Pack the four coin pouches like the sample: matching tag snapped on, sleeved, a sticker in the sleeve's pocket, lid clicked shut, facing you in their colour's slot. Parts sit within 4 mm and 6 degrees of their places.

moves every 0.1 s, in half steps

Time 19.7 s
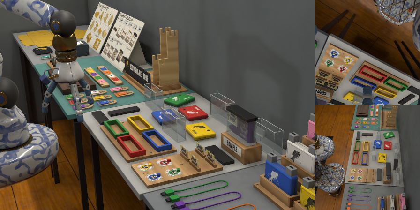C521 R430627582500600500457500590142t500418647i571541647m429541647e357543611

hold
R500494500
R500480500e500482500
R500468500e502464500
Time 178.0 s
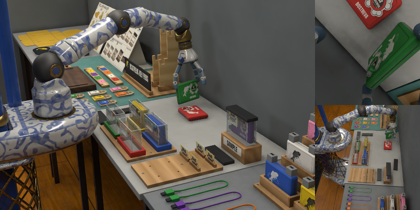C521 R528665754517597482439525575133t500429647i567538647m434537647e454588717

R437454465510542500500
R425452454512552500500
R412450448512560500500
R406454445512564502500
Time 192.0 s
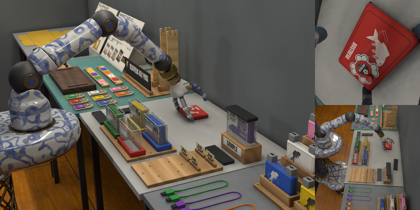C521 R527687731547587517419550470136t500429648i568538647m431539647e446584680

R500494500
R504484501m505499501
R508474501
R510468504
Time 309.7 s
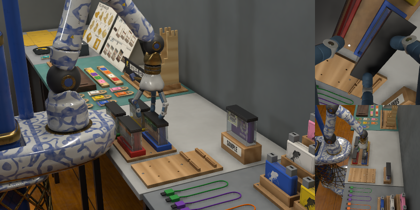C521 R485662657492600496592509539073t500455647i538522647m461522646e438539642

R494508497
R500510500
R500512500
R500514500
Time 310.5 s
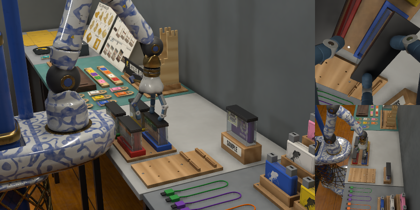C521 R485664657493600497592507539073t500455647i539521645m461522645e440539643

R498508500m500502503
R498500500i500502502
R500496500
R502490500m499501501
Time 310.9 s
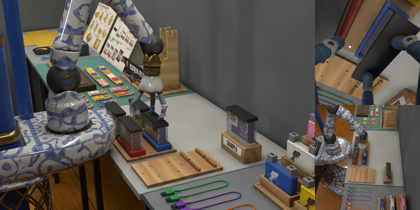C521 R485663657492600497592509539075t500455647i539524647m461523648e439539642

R500484500i500499500
Rm500500499
R500496500m500499499
hold
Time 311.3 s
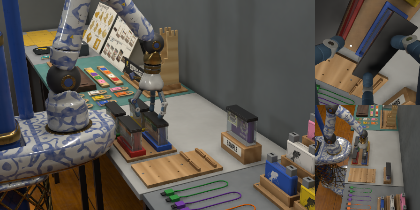C521 R485661657491600497592509539074t500455647i540523647m461523647e438539642

hold
R500480502t500497500i502501500m498501500
R498460512m497502500
R490462545500500498500
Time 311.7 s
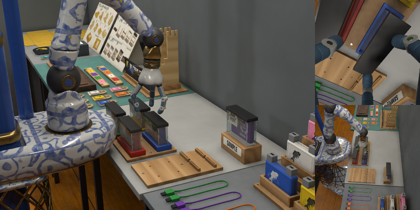C521 R484656659492600497592509539078t500453647i541523647m459524647e435538640

R482474580501498494500
R477490606501498494500
R473504619503500494500
R473516621505500493500
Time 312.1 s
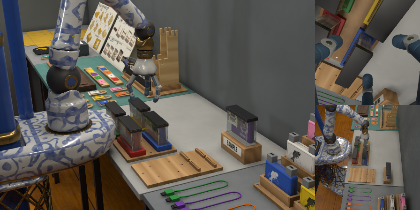C521 R480654679496600497592505539079t500452647i541523647m458524647e433538645

R474524615505500493500
R479528588505500495500
R488526555
R496516526
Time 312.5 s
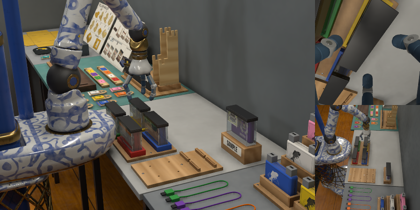C521 R475659699500600499592501539079t500452647i541523647m458524647e437541655

hold
hold
hold
R503520496
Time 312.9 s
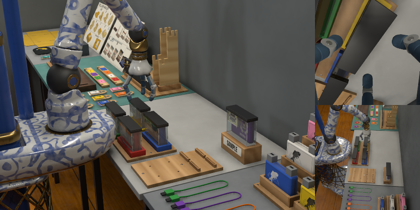C521 R475660700500600500592500539079t500452647i541523647m458524647e437541655

R505536495500502498500e510510522
R505530495
R500518498
R500512498
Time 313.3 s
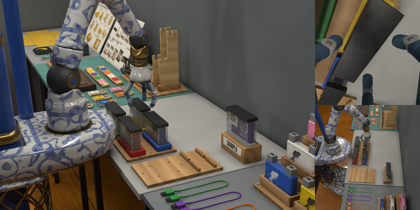C521 R476667699500600500592500539079t500452647i541523647m458524647e439543659

R500510500
hold
hold
hold
R500502500t500506500i495497500m505497500
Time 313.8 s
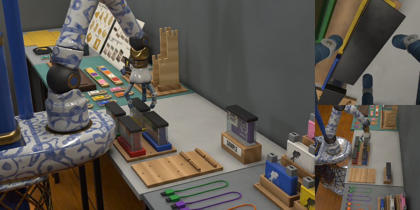C521 R476668699500600500592500539079t500452647i541523647m458524647e440544660

Rt500511500i490495500m510494500
R498502498t500512500i489494500m510494500
R498504498t500513500i489494500m511494500
Rt500501499i498499499m502499499
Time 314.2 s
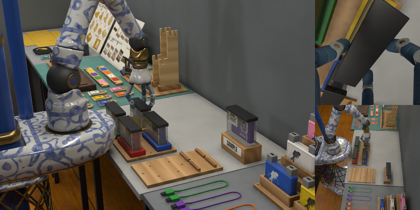C521 R475668699500600500592500539057t500463647i531519647m468519647e440544660

R498504500t500505498i494496498m506496498
Rt500511496i489492495m511492495
Rt500514496i486490494m514490495
Rt500514496i489491495m510491496
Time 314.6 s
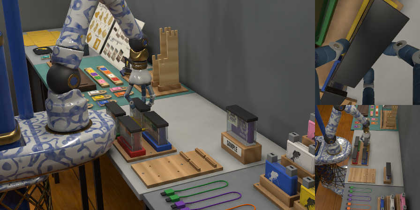C521 R475669699500600500592500539048t500463646i524517645m475517645e440544660

Rt500517496i491490497m509490497
R502496500i493490497m507490497
R500482500t500516496i494489497m506489497
R500466500
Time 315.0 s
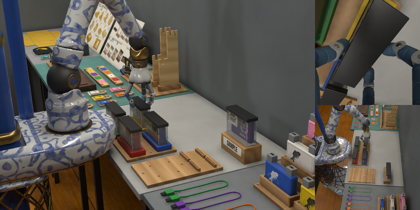C521 R475667699500600500592500539048t500463647i524517645m475517645e440543659

R506466501497500506500
R513476504494500513500i495488497m506488497
R521490510492500521500
R524498512489500529500
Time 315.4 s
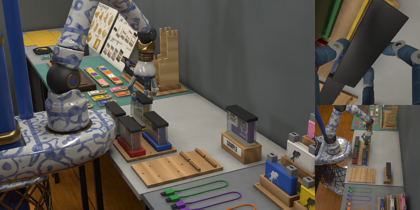C521 R478662700488599495591513538048t500463647i524516645m475516645e442544659

R528502513489500530500i495488497m504488497
R529504511489500530500
R527506509487500530500
R527510511487500530500t500517495i497488497m503488497
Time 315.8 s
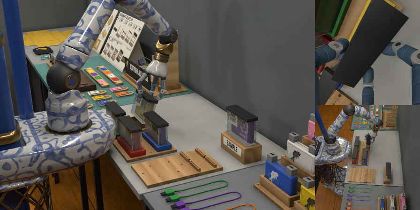C521 R483663702468594486586535536048t500463647i524516645m475516645e456554667

R525512510489500530500
R525512510489500530500
R523514510487500530500
R521516510487500530500
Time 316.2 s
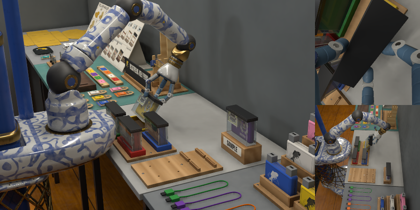C521 R488666705444580476574560531048t500462647i525515645m475515645e469570674

R519514507489500529500
R515512505490500523500
R508508503494500513500
hold
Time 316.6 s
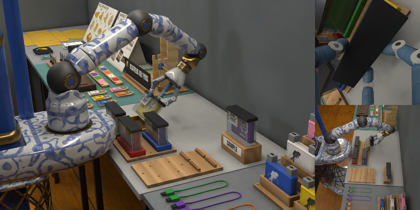C521 R491668706434570472564572527048t500462647i525515645m475516645e477585678

hold
hold
R500498500502500498500
R490492496506500489500
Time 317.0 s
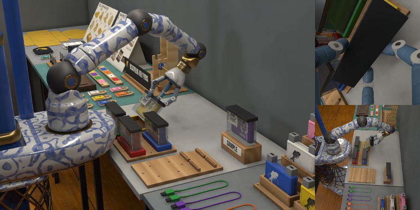C521 R490668706435571473565570528048t500462647i525515645m475516645e477584677

R481486491510500479500
R476484488513502474500
R476482488515502472500
R474480487515500470500
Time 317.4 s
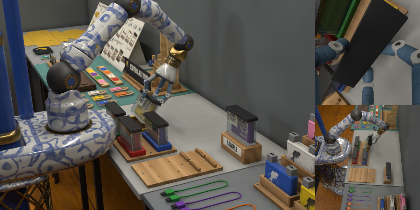C521 R486665704448583480577555533048t500462647i525515645m475515645e468567672

R474480487515500470500
R474482487515502470500
R476484488515502470500
R475484490515500474500
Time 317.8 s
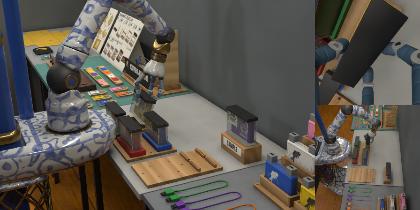C521 R480661701472596493588528538048t500462647i525515645m475515645e454551664

R479486490512500478500
R489500494506500487500
R496514497t500518494i498488497m502488497
R502518502
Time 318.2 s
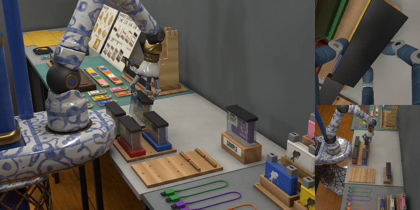C521 R479662700480598497590519539048t500462647i525515645m475515645e447546660

R502516500
R503508494
R506502491
R508502501494500497500
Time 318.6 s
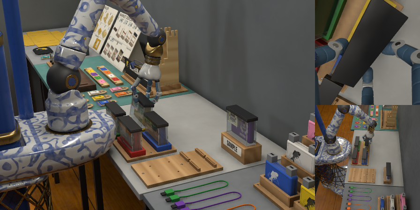C521 R480665699480598497590520539048t500462647i525515645m475515645e449547660

R504506511491500494500
R495506505496500487500
R485504495505500483500
R479502490508500479500
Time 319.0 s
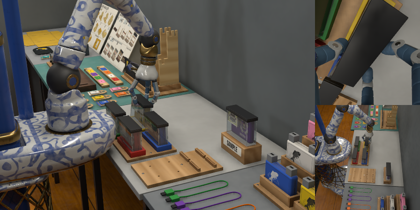C521 R478666700490599496592511538048t500462647i525514645m475515645e446546661

R481504493508500479500
R487510496
R494514499501500496500
R500514500
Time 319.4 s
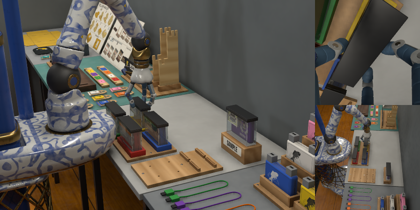C521 R476668699498600499592503538048t500462647i525514645m475515645e441544660

R500508500
R500504498
R502504498
R503506496
R503506496
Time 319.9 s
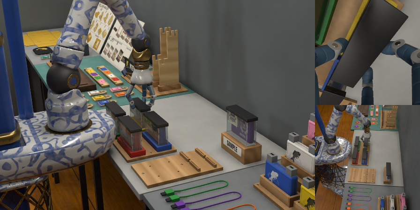C521 R476669699498600499592503538048t500461647i525514645m475514645e442545661

R503506496
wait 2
Rt500510498i498495500m501496500
R503504496t500501500i499500500m500500501
Rt500499500i501500500m499500500
R502502498t500499500i502500500m498500500
R500500498t500499500i503501500m497501500
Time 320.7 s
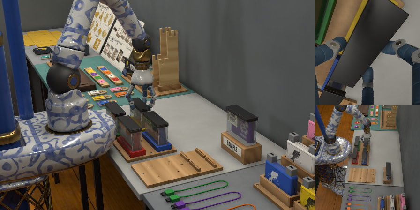C521 R476670699498600499592503538052t500458647i526515645m475515645e442545661

Rt500498500i503501500m496501500
Rt500492500i512507501m487507501
Rt500490499i513508501m486508501
Rt500494500i511507501
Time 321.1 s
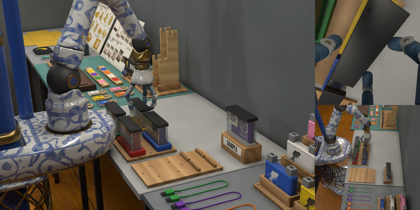C521 R476670699498600499592503538075t500450647i538521646m463522646e442545661

Rt500500499
R500494500t500503500
R500470500m498501501
R500440500
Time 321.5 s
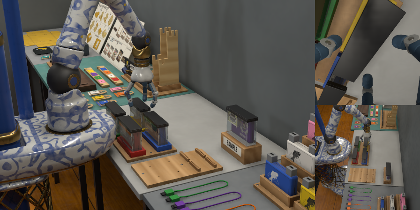C521 R476667699498600499592503539079t500452646i541523647m459524646e441544659

R500408500
R500392500
R500410500
R502438500
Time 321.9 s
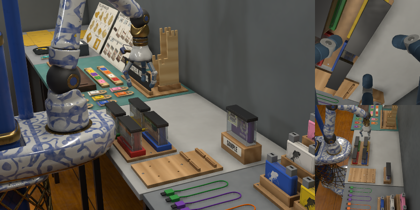C521 R476646699498600499592502539080t500452646i541523647m458524647e432538649

R502468502
hold
R500500500
hold
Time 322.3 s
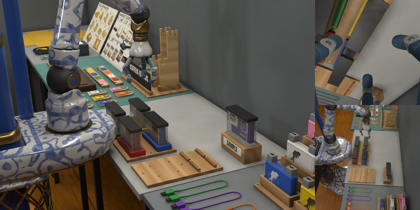C521 R476642699498600499592503539080t500452646i541523647m458524647e430538648

hold
hold
hold
hold
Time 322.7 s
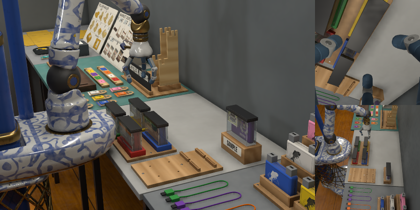C521 R476642699498600499592503539080t500452646i541523647m458524647e430538648

hold
hold
hold
hold
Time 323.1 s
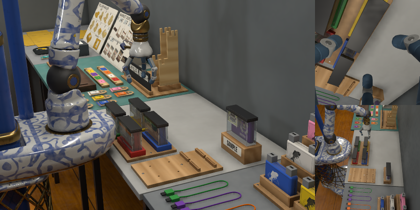C521 R476642699498600499592503539080t500452646i541523647m458524647e430538648

done
